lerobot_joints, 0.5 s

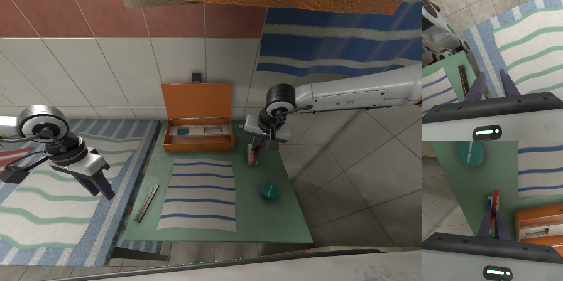R joints 107 42 -120 112 -99 69 -86, 477 -211 80, 22 -9 -97, 39 92 1, 12. L joints 103 68 -114 119 -87 85 -149, 342 323 74, -16 6 -99, 32 95 0, 44. Torso joints 372. Base. Head -4 49. Camera 148 -6 518, 66 -5 -75, -8 -100 0
{"right_j1.pos": 107.3, "right_j2.pos": 41.7, "right_j3.pos": -119.9, "right_j4.pos": 111.5, "right_j5.pos": -99.0, "right_j6.pos": 68.6, "right_j7.pos": -86.2, "right_grip.pos": 10, "left_j1.pos": 102.6, "left_j2.pos": 67.8, "left_j3.pos": -114.1, "left_j4.pos": 119.3, "left_j5.pos": -86.9, "left_j6.pos": 85.4, "left_j7.pos": -148.9, "left_grip.pos": 34, "t1.pos": 371.9, "forward.pos": 0.0, "left.pos": 0.0, "turn_left.pos": 0.0, "pan.pos": -4.4, "tilt.pos": 48.8}

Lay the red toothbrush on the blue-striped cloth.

{"right_j1.pos": 101.9, "right_j2.pos": 19.7, "right_j3.pos": -114.9, "right_j4.pos": 106.4, "right_j5.pos": -91.6, "right_j6.pos": 76.6, "right_j7.pos": -36.1, "right_grip.pos": 7, "left_j1.pos": 102.6, "left_j2.pos": 67.8, "left_j3.pos": -114.1, "left_j4.pos": 119.3, "left_j5.pos": -86.9, "left_j6.pos": 85.3, "left_j7.pos": -148.9, "left_grip.pos": 34, "t1.pos": 372.2, "forward.pos": -0.2, "left.pos": 0.0, "turn_left.pos": 0.0, "pan.pos": -4.4, "tilt.pos": 48.8}
